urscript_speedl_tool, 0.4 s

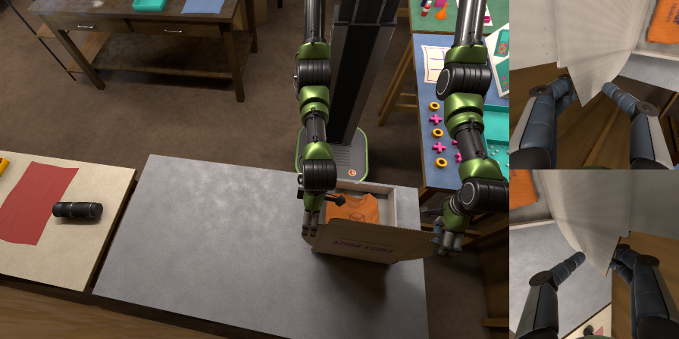R 88 845 251, -10 85 -52, -16 -53 -83, 25, tips 0 -22 146, 12 21 147, -12 21 147. L 442 844 185, -10 85 -52, 16 53 83, 25, tips 0 21 146, 12 -21 147, -12 -20 146. Base. Camera 1943, -8 88 47, 100 9 0

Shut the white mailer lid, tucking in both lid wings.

speedl(in_tool([0.001, 0.001, -0.002, 0.00, 0.00, 0.00]), a=5) # right
rq_move(234) # right
set_thumb([0.000, 0.020, 0.000]) # right
set_index([0.000, -0.015, 0.000]) # right
set_middle([0.000, -0.016, 0.000]) # right
speedl(in_tool([0.000, 0.000, 0.000, 0.00, 0.00, 0.00]), a=5) # left
rq_move(230) # left
set_thumb([0.000, -0.015, 0.002]) # left
set_index([0.000, 0.016, -0.002]) # left
set_middle([0.000, 0.018, 0.000]) # left
set_base([0.000, 0.000, 0.000])
